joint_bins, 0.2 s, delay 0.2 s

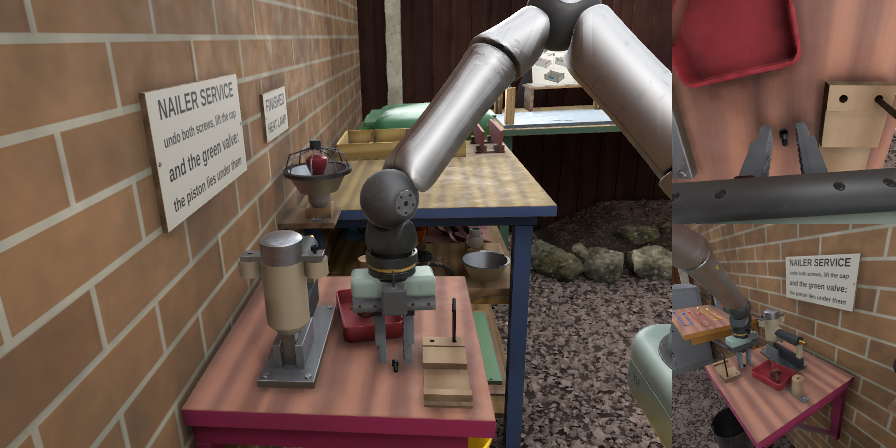R joints 55 43 63 121 -49 48 -58, 462 -29 20, -1 5 -100, -100 -10 0, 24. Torso joints 383. Camera 429 643 441, 15 -94 -32, -99 -13 -6

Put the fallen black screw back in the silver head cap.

128 128 128 128 128 128 128 42 128
